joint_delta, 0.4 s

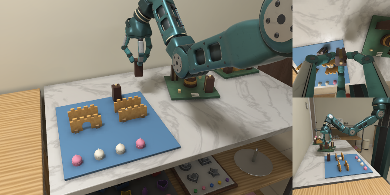R joints 15 52 76 30 -98 143, 641 -90 158, 1 1 -100, -82 -57 -1, 30, tips 0 -25 152, 20 11 153, -19 11 151. Torso joints 550. Base. Camera -66 398 514, 69 -51 -52, -60 -80 0

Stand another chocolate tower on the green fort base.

R621453582543431467485t500509497i490491494m508495496 B500500500
